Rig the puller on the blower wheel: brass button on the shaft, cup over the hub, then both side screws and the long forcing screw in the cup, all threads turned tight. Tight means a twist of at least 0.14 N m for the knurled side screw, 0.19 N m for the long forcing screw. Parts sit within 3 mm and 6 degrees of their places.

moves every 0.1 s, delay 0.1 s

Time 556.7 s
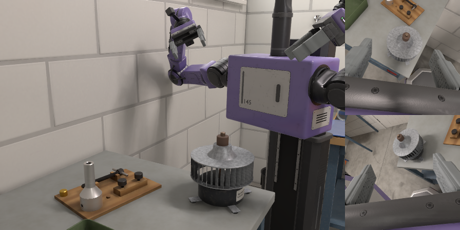C514 R511513530510551415410542514094e505546635 L566513442424564511518504598094e665537420

hold
B500500495
B500500483
B500500465
L499500501 B500500450
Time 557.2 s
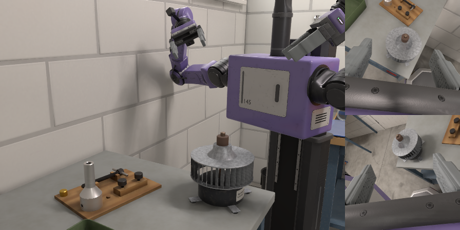C514 R511513533508551414411542517094e507546636 L564513443424564514521504598094e663537419

R499500502 B500500439
L499500501 B500500433
B500500431
B500500434
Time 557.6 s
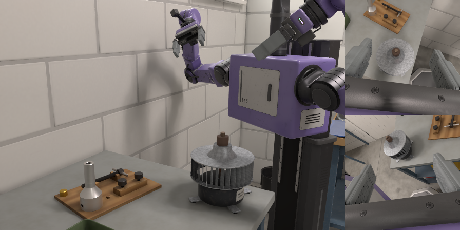C514 R511513549492551414415542533094e525546650 L547513451428564527538504592094e642537409

B500500443
B500500455
B500500471
hold
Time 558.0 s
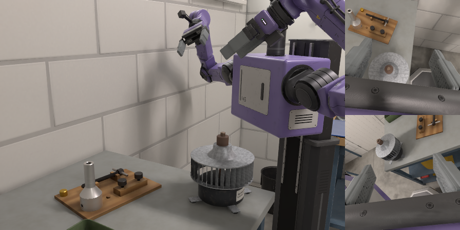C514 R514513563479551417421542546094e545546661 L534513460433564538552504585094e619537404

R500500498 L501500499
hold
hold
hold
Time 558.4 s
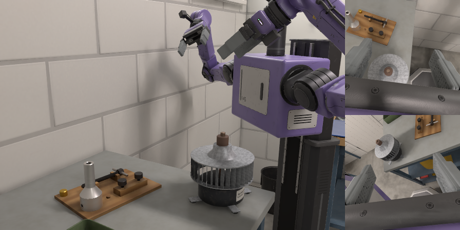C514 R514513563478551417422542546094e548546663 L533513461434564539553504585094e616537403

hold
R490504496507504498500 L491510501500498496494
R480509492514507496500 L480522502500496491484
R469513487522511494500 L467537503500493485500
R463515485525513493500 L458548504500491482490
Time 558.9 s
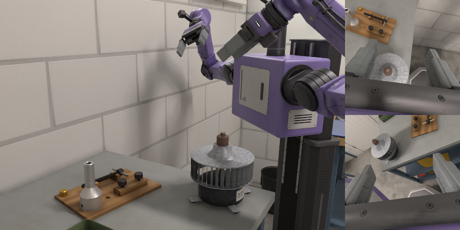C514 R512514562476557421424540551094e545541662 L531515461435566538552502586078e616536403

R460516485527515493500e463435476 L452554505499489480500
R460516485528516494500 L450557506498488479490e457465500
R461515486528516494500 L450558506498487478500
R462514486527516495500 L449558506497486478491
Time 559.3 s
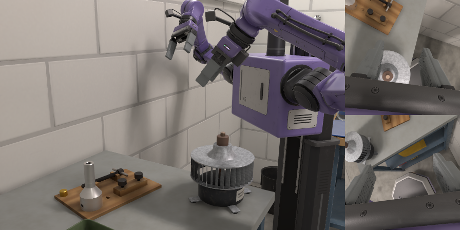C514 R499519557472580446437526573094e534520656 L516532463448580530541492591058e606525402

R465512488525515496500 L449558505497485479500
R471510490521513498500 L449558505495485480495
R481506494514509499500 L449557506495485481500
L449557506494484481500
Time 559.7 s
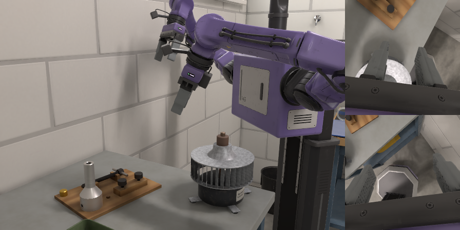C514 R487524553470593478452505587094e524502641 L498552464467592521522486597044e585514406

R497500500 L450556506493484482500
L452555506492484483500
L457553505492485485500
L464550504493487487497
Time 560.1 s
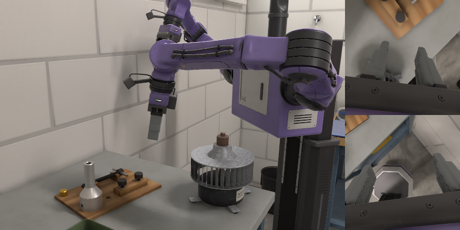C514 R485524552469594485455500590094e523499637 L482571466486599509502491600044e561510417

L476544502495490490497
L488536501496493493500
L496523500
hold
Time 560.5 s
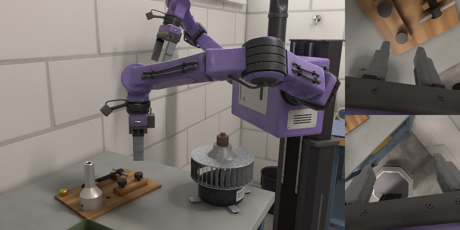C514 R485524552469594485455500589094e523499637 L472587467499600501488499599041e546515428

hold
hold
hold
hold
hold
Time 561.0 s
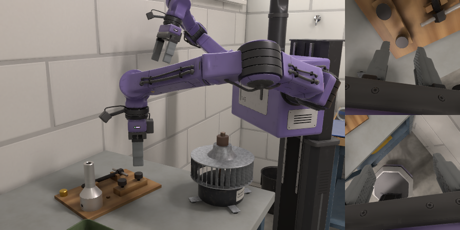C514 R485524552469594484455500589094e523499637 L472589467500600500487500599041e545516429

L500508500
L500515500
L500521499
L500520499
L500519500
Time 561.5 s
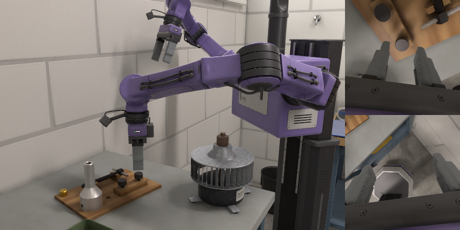C514 R485524552469594484455500589094e523499638 L472593467500600500487500599041e544518429

L500516500
L500513500
L500510500
L500506500
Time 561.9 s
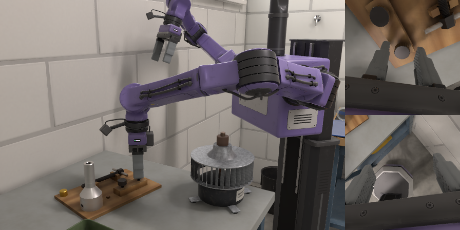C514 R485524552469594484455500589094e523499638 L472599467500600500487500599041e543521429

hold
hold
hold
L500500500500500500460
hold
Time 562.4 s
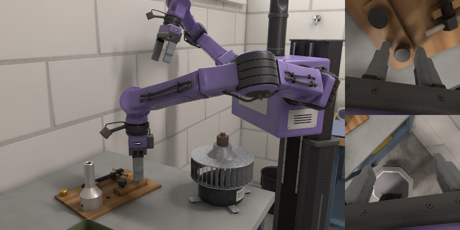C514 R485524552469594484455500589094e523499637 L472601467500600500487500599041e543521429

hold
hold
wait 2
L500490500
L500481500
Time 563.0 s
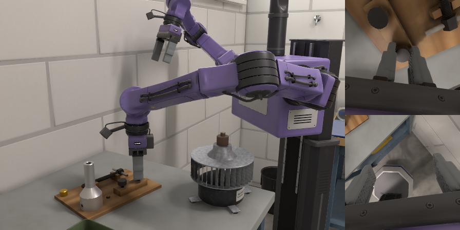C514 R485524552469594484455500589094e523499637 L472601467500600500487500599023e543521429

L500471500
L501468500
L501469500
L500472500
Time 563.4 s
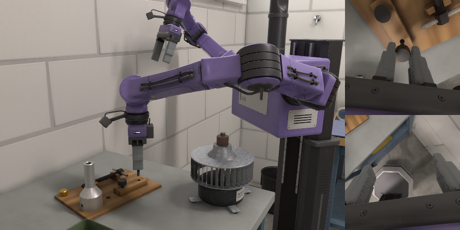C514 R485524552469594484455500589094e523499637 L472591467500600500487500599025e544518429

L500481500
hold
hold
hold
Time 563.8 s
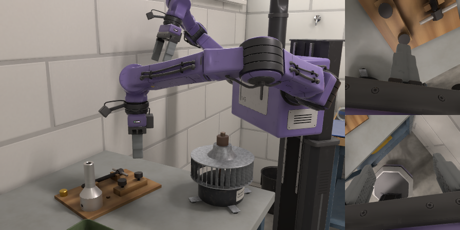C514 R485524552469594484455500589094e523499637 L472585467500600500487500599000e545514429

hold
L500500500500500500540
L500500500500500500540
L500500500500500500529
hold
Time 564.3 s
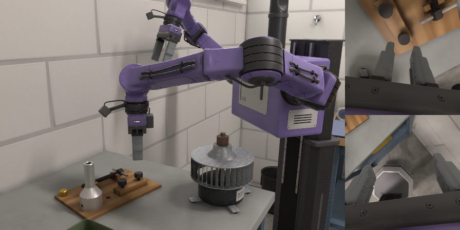C514 R485524552469594484455500589094e523499637 L472585467500600500487500599040e545514429

L500502500
L501511500
L501521499
L501527499
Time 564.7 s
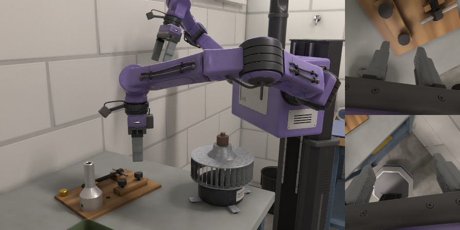C514 R485524552469594484455500589094e523499637 L472586467500600500487500599042e545515429

L500528499
L500526499
L500522500
L500517500
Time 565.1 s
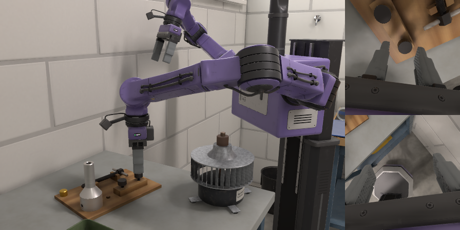C514 R485524552469594484455500589094e523499638 L472596467500600500487500599042e544519429

L500512500
hold
hold
hold
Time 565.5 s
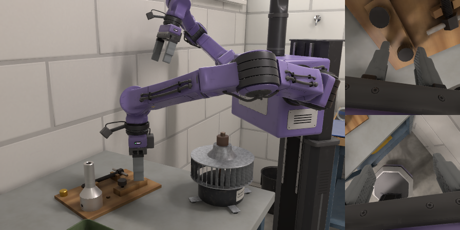C514 R485524552469594484455500589094e523499638 L472600466500600500487500599042e543521429

L500500500500500500460
L500500500500500500460
L500500500500500500464
hold
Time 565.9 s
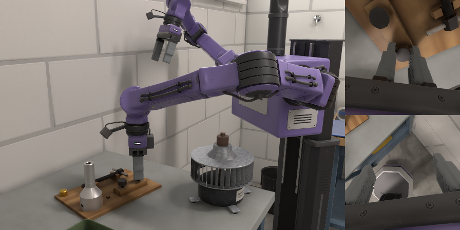C514 R485524552469594484455500589094e523499637 L472600467500600500487500599023e543521429

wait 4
L500491500
L500481500
L500472500
L501468500
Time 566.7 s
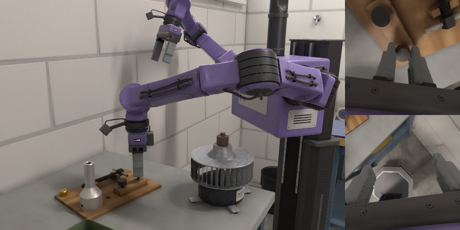C514 R485524552469594484455500589094e523499638 L472597466500600500487500599023e543520429

L501469500
L500472500
L500481500
hold
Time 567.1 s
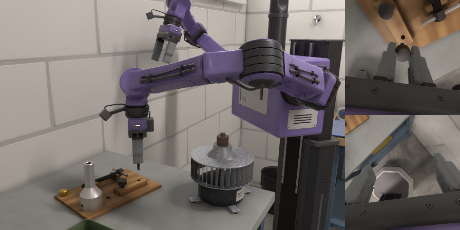C514 R485524552469594484455500589094e523499637 L472587466500600500487500599023e545515429

hold
hold
hold
B500500504
B500500515
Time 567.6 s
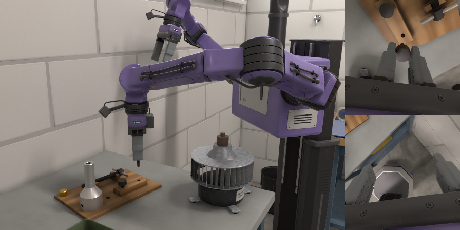C514 R485524552469594484455500589094e523499637 L472586466500600500487500599023e545514429

B500500531
R500500498 L501500498 B500500547
B500500560
B500500568
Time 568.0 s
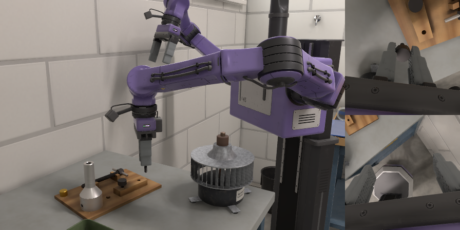C514 R484524540471594481446500584094e515499631 L480586454500600500477500597023e554514425

R501500499 L501499499 B500500570
B500500569
B500500564
B500500555
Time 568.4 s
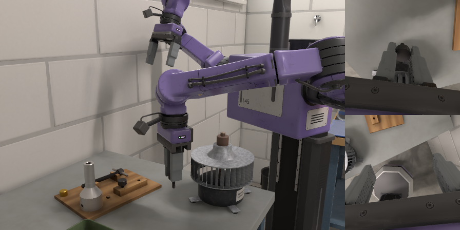C514 R486524516475594476430500572094e498499612 L500586431500600500457500590023e579514418

B500500541
L499500501 B500500526
hold
R499499502 L498500502
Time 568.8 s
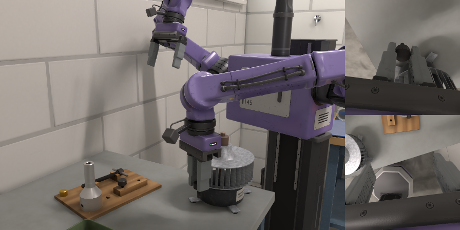C514 R489524504478594473423500563094e489499598 L512586421500600500448500585023e594514417

hold
hold
hold
R499501498500500500493 L501499500501497500500
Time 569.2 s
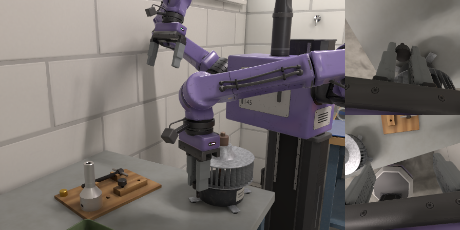C514 R489524505478594473423500564094e489499598 L512586421500600500448500585023e594514417

R491510493 L504493501507484502500
R481520486499501501489 L508485503515468504500
R469533476499502501500 L512479503522455504500
R460542468498503502488 L514475503527448502500
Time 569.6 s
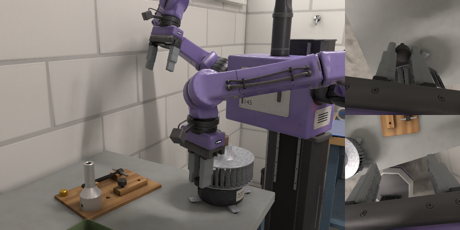C514 R485528502478594473423500564076e488499597 L513583422496599509430491571023e597515415

R454549463498503502500 L516475503530446498500
R450552462497503503488 L516475503533446495500
R449553462497503503500 L517477503535448490500
R450553461497503503490 L519478503537450487500
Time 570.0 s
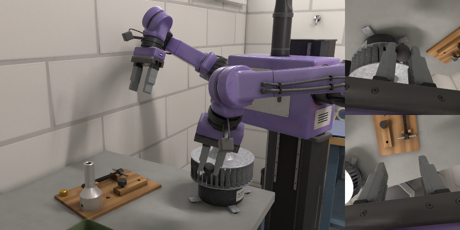C514 R470544490475593472426500567052e483504590 L518575423483591537403477510023e610519410

R450553461497503503500 L521482502538452483500
R450553461497503503494 L523486502540455479500
R449553461497503503500 L525490501541458476500
R449553461497503503500 L526494501543462473500
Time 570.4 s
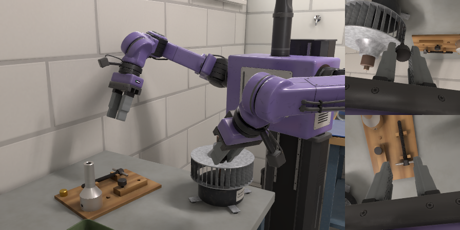C514 R453562477472591471428500569036e478510578 L526569424471573561413506452023e622525407

R450553462497502503500 L526498500544465470500
R451552463497502503500 L525502500545469468500
R455549465497502503500 L523506500546473466500
R460546469497503502497 L522509500547477465500
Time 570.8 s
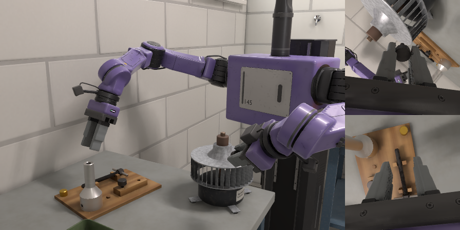C514 R436580464469590469430500571036e476519563 L534568424463548579449561439023e633531407

R470540476498502502500 L521512499547481463500
R479533483 L520514499547485462500
R488521490 L519514499545490463500
L516513499540494467500
